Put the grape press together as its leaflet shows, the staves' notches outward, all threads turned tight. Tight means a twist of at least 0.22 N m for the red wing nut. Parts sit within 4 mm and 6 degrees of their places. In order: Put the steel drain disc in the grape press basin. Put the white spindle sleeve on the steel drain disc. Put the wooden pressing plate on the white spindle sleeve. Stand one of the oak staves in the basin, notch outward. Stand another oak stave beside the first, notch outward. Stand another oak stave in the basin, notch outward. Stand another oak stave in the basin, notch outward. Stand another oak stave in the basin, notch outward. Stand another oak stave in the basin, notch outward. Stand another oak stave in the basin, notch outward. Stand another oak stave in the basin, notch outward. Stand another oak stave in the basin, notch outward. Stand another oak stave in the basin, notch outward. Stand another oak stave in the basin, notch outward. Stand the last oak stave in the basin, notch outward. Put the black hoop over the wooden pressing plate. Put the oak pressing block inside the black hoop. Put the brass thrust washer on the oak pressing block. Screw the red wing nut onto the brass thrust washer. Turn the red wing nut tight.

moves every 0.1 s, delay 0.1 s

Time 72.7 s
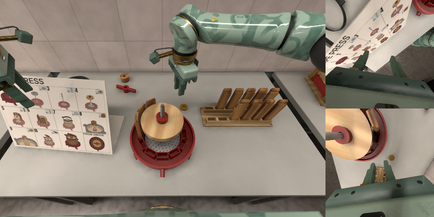C552 R517592344498600501468499595023e578530308 L405576319501600500553500415061e366532258 E499552

R561507518500512499500
R561507518500511500500
R561507518500511500503
R560506518500512499500
R556507516500511499500
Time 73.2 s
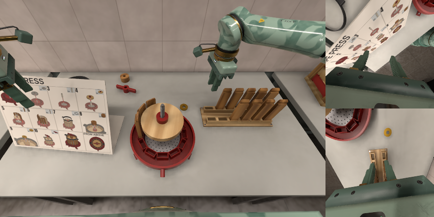C552 R550597354498600500489500599026e597533300 L405576319501600500553500415061e366532258 E499552

R544510512500508499500
R529513508500506500500
R515515505
R505516502
R500514500
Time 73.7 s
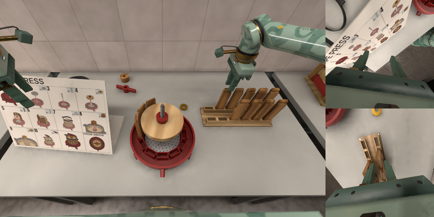C552 R567603359498600500501500600026e604536297 L405576319501600500553500415061e366532258 E499552

R499512499501500499473
R499507499
R500502500500500500500
R500499500
hold
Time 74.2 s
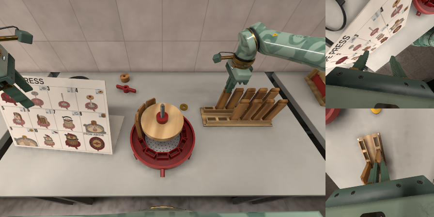C552 R567608359499600500501500600007e603539297 L405576319501600500553500415061e366532258 E499552

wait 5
R500499500
hold
hold
R500490499
R499481499500499500500
R496470499500495500500
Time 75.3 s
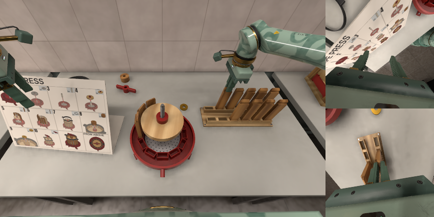C552 R567605359499600500500500600006e603538297 L405576319501600500553500415061e366532258 E499552

R491465498500488500500
R482472495500476500500
R473486493500465500500
R469494492500459499500e486489508
R468495493500457499500
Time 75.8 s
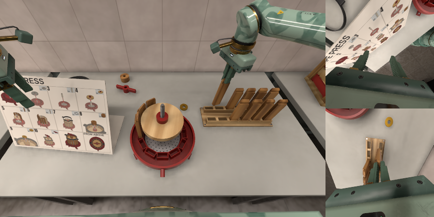C552 R558593357499600500460500592006e602530298 L405576319501600500553500415061e366532259 E499552

R467496492499457500500
R467496492499457500500
R468496492500458500500
R468496492500457500500
R469496493500457500500
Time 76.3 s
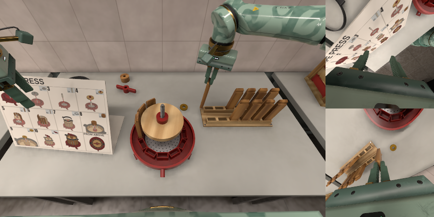C552 R540591353500600500406500535006e593526302 L405576319501600500553500415061e366532258 E499552

R468496493500457500500
R468496493500458501500
R468496493500458501500
R468496492500457500500
R468496492501457500500
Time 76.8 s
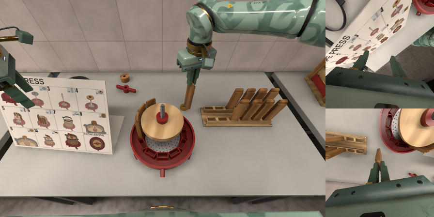C552 R523589349500600500410500457006e582523306 L405576319501600500553500415061e366532258 E499552

R468496493500457500500
R468496493500458500500
R469496493500458501500
R469496493500459501500
R474496494500465500500
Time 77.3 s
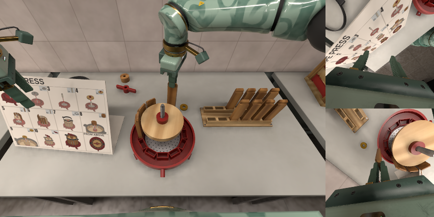C552 R506587345499600501467500406006e569521308 L405576319501600500553500415061e366532258 E499552

R480497494500473500500
R489501490500485500500
R497504486
R501505486
R501505488500500501500
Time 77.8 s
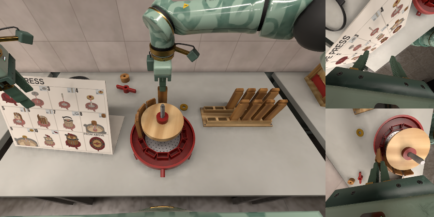C552 R498588340499600501500501400006e563520308 L405576319501600500553500415061e366532258 E499552

R500503493
R500501497
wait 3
R500499499
hold
hold
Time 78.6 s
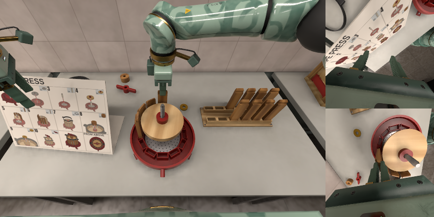C552 R498589338498600501500501400006e565520308 L405576319501600500553500415061e366532258 E499552

hold
R500501499500500499500
R500503499
R499504499499500499500
R499505499
R500505499
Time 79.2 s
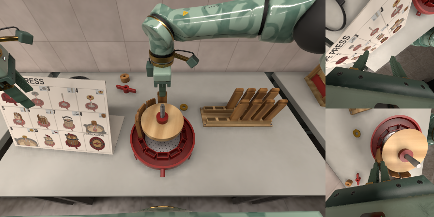C552 R498591338500600500500500400006e564521308 L405576319501600500553500415061e366532258 E499552

R500505500
R501505499
R500505499
R500505499
R500505499
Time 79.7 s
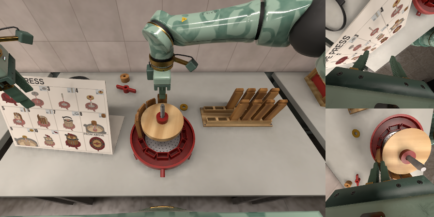C552 R498594338500600500500500400006e564523309 L405576319501600500553500415061e366532258 E499552

R500505499
R500505499
R500505499
R501505499
R501503499
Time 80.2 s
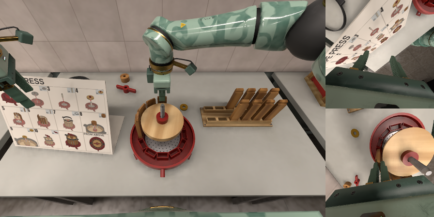C552 R498597338500600500500500400006e563524309 L405576319501600500553500415061e366532258 E499552

R500501499
R500500499
hold
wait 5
R501500499500500500517
hold
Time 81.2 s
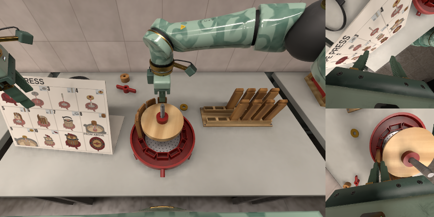C552 R498597338500600500500500400006e563525309 L405576319501600500553500415061e366532258 E499552

hold
hold
R500495499
R500486499
R507482500500508500500
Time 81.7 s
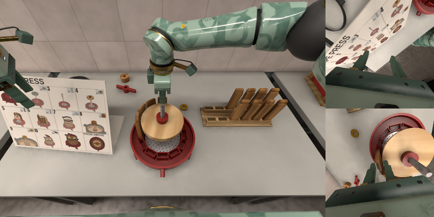C552 R498596337500600500500500400023e564525309 L405576319501600500553500415061e366532258 E499552

R520485501500522500500
R531492502500534500500
R537499502500541500500
R540503501500543500500
R540504501500544500500
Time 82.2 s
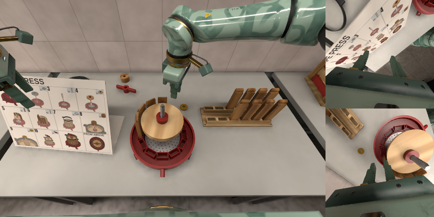C552 R512591338500600500450500414023e574522307 L405576319501600500553500415061e366532258 E499552

R540504501500545499500
R540504502500545499500
R540504502500545500500
R540504502500545500500
R540504502500545500500
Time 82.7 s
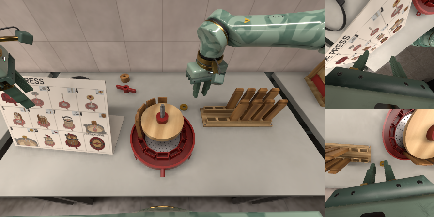C552 R534594340500600500402500480023e592525302 L405576319501600500553500415061e366532258 E499552

R540504502500544499500
R540504502500544499500
R540504502500545500500
R539504502500544500500
R540504502500544500500
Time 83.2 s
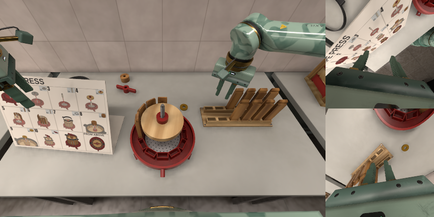C552 R555596341500600499419500559023e607529294 L405576319501600500553500415061e366532258 E499552

R540504502501545499503
R539504502501545499500
R536505502500541500500
R531508502500534500500
R522513501500523500500
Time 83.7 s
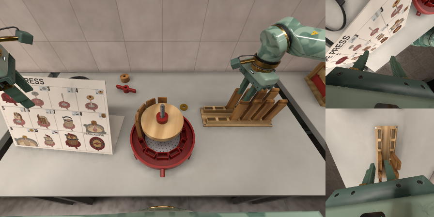C552 R576599343499600500486500599026e617533285 L405576319501600500553500415061e366532259 E499552

R509516501500510500500
R502517500
R499515499
R500510499501500499473
R500504499
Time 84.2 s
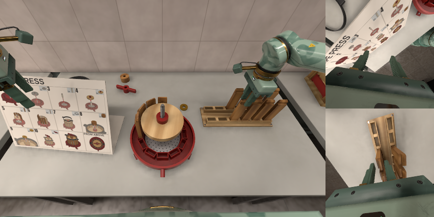C552 R580607343499600500500500600026e619537283 L405576319501600500553500415061e366532258 E499552

R500500500500500500500
hold
hold
R500500499
hold
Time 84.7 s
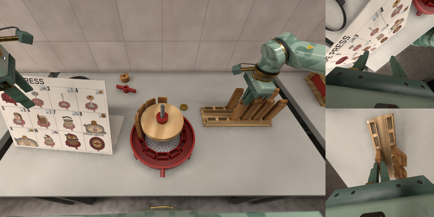C552 R580608343500600500501500600006e619538283 L405576319501600500553500415061e366532258 E499552

hold
hold
R500491500
R499480500500499500500
R494469499500494500500
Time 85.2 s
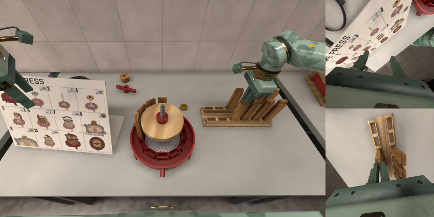C552 R580605343500600500500500600006e619537283 L405576319501600500553500415061e366532258 E499552

R488464499500487500500
R476473499500474500500
R466485499499462500500
R461492498499457500500e482488517
R460494498500456500500
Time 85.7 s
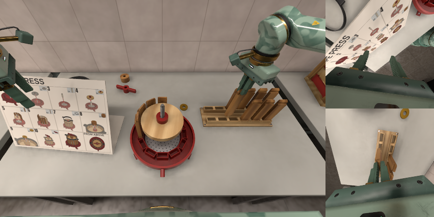C552 R568592343500600499457501590006e616530286 L405576319501600500553500415061e366532259 E499552

R460495498500456500500
R461495498500457500500
R461495498500457500500
R460495498500456500500
R460495498500456501500
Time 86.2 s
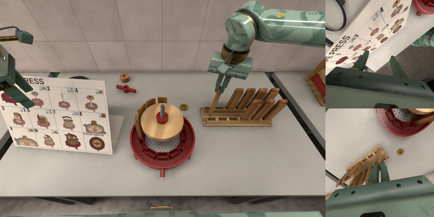C552 R546590342501600500405501530006e604525296 L405576319501600500553500415061e366532258 E499552

R461495498500456501500
R461495499500456500500
R461495499500456500500
R461495498500457501500
R462495498500458501500
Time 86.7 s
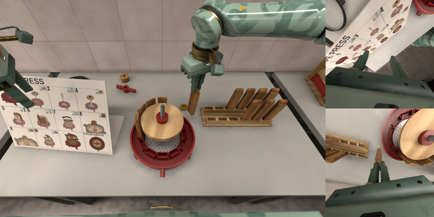C552 R525588341501600500413501450006e589522303 L405576319501600500553500415061e366532258 E499552

R467495499500463500500
R473497498500470500500
R482501493500483501500
R489504489500494501500
R493505488
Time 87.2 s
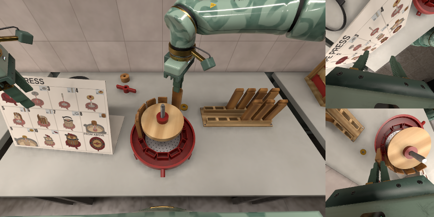C552 R511587338500600500450500414006e576520307 L405576319501600500553500415061e366532258 E499552

R495504490500500500500
R497503493
hold
R500500498
R500500499
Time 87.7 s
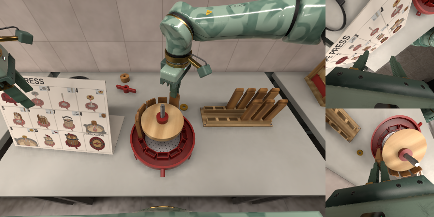C552 R508589335500600500450500413006e575521307 L405576319501600500553500415061e366532258 E499552

hold
hold
hold
R500501499
R500503499
R499504500
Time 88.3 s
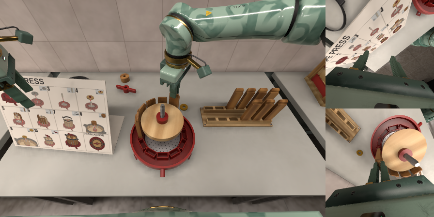C552 R508589335500600500450500413006e575521307 L405576319501600500553500415061e366532258 E499552

R499505500
R500505499
R501505499
R500505499
R500505499
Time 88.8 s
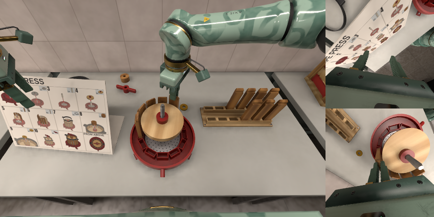C552 R508592335500600501450501414006e575523307 L405576319501600500553500415061e366532258 E499552

R500505499
R500505499
R500505499
R500506499
R500506499
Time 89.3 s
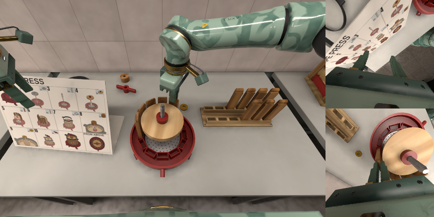C552 R508595335500600501450501414006e574524308 L405576319501600500553500415061e366532258 E499552

R500505499
R500503499
hold
hold
R500500499500500501517
hold
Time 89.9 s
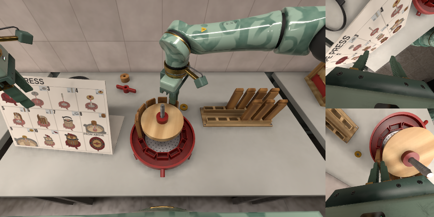C552 R508597335500600501450501414006e574526308 L405576319501600500553500415061e366532258 E499552

hold
hold
R500498500
R500491500
R502484501500502500500
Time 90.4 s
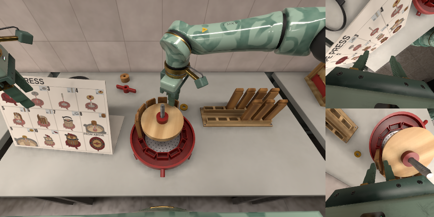C552 R508597335499600501450500414023e575526308 L405576319501600500553500415061e366532258 E499552

R512483504500513500500
R524488507500525500500
R534495510500535500500
R539501512500540500500
R540505513500543500500
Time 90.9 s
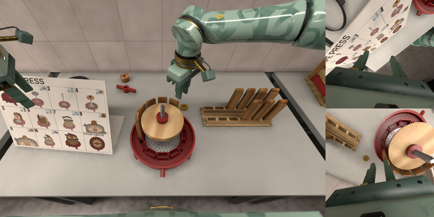C552 R517591338499600501425500434023e582523306 L405576319501600500553500415061e366532258 E499552

R540505513500543499500
R540505512499542499500
R540505513500542500500
R540505513500542500500
R541505513500543500500
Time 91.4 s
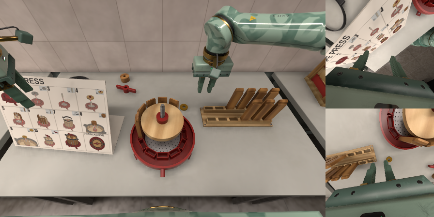C552 R539594345500600500400500508023e596527301 L405576319501600500553500415061e366532258 E499552

R540504513500542500500
R539504513500542500500
R540505512500542500500
R540505512500542499503
R540504513500542499500
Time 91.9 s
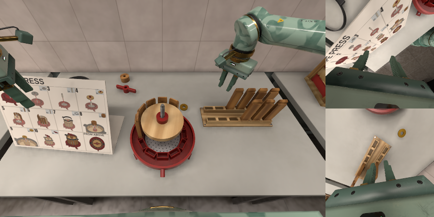C552 R560596353499600499436500577023e605531295 L405576319501600500553500415061e366532258 E499552

R538505513501540500500
R531508510501533500500
R523512507500525500500
R512515504500513500500
R503516502
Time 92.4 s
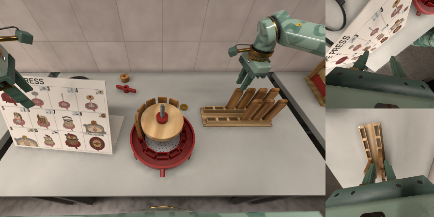C552 R578601359499600500497500600026e609536293 L405576319501600500553500415061e366532258 E499552

R500515500501500499500
R500512499501500499473
R500506499500500500500
hold
hold
